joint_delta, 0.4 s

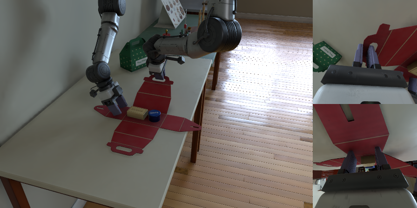R joints -21 2 -16 77 29 -56 -100, 163 -80 821, -7 46 -88, -99 -15 0, 50. L joints 18 14 -117 94 33 -62 24, -41 6 905, -39 -6 -92, 91 14 -40, 14. Torso joints 684. Base. Camera 934 506 1452, -74 -40 -54, -47 88 0

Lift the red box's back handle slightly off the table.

R501500500496501502498500 L557527530544670506411495 B500500500
